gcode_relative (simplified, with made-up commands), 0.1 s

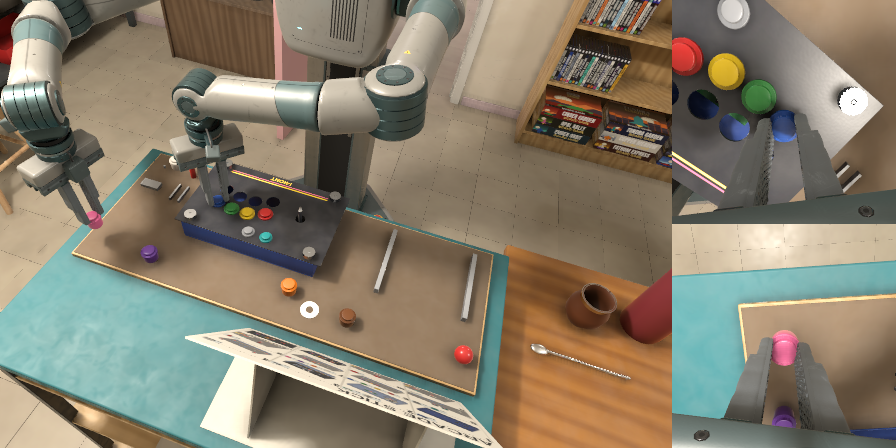R 709 -291 98, 0 0 -100, -98 20 0, 22. L 561 -87 86, 0 0 -100, 74 -67 0, 22. Base. Camera 1128 320 825, -62 -15 -77, -32 94 8

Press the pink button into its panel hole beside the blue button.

T1 G91 G1 X0.0 Y0.0 Z0.0 A0.0 B0.0 C0.0 S0.0
T2 G91 G1 X0.0 Y0.0 Z0.0 A0.0 B0.0 C0.0 S0.1
